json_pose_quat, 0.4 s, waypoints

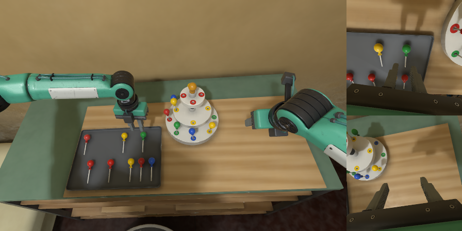R 612 -277 243, 41 15 -90, 33 -94 0, 70. L 551 140 112, -14 -6 -99, 20 -98 3, 27. Base. Camera 246 -153 763, 51 22 -83, 31 -95 -7
{"right": {"position": [0.612, -0.277, 0.243], "rotation": [0.037, -0.960, -0.165, -0.222], "gripper": 0.070}, "left": {"position": [0.551, 0.140, 0.112], "rotation": [0.024, 0.992, 0.099, -0.074], "gripper": 0.027}, "base": [0.000, 0.000, 0.000]}

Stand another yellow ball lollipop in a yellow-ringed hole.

{"left": {"position": [0.511, 0.197, 0.086], "rotation": [0.051, 0.939, 0.153, -0.305], "gripper": 0.038}}
